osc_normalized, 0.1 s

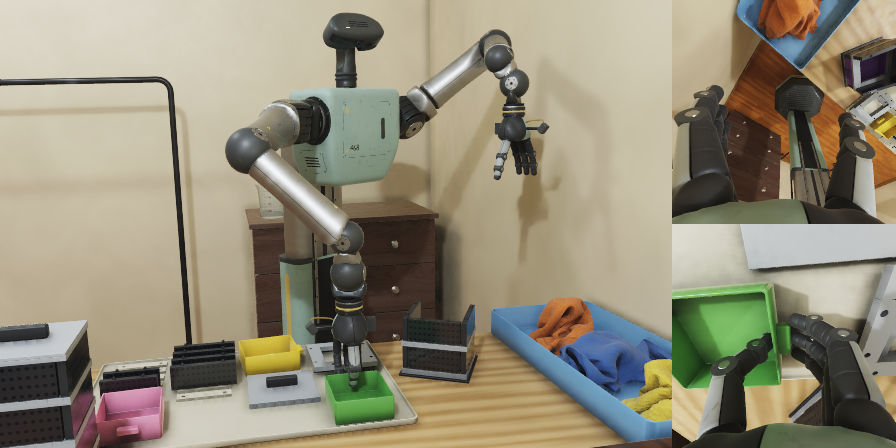R 451 -405 43, 0 0 -100, -83 56 0, 16, tips 0 -19 145, 23 15 147, 0 15 148, -23 15 147. L 482 202 445, 0 0 -100, 0 -100 0, 126, tips 0 76 145, 23 -74 147, 0 -74 147, -23 -74 147. Base. Camera 1373 -1314 607, -71 68 -17, 69 72 -3

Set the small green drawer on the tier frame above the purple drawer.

[-0.001, -0.002, 0.005, 0.000, 0.000, 0.000, 1.00, 0.000, 0.064, -0.029, 0.000, -0.028, -0.016, 0.000, -0.025, -0.016, 0.000, -0.027, -0.012, 0.000, 0.000, 0.000, 0.000, 0.000, 0.000, -1.00, 0.000, 0.000, 0.000, 0.000, 0.000, 0.000, 0.000, 0.000, 0.000, 0.000, 0.000, 0.000, 0.000, 0.000, 0.000]
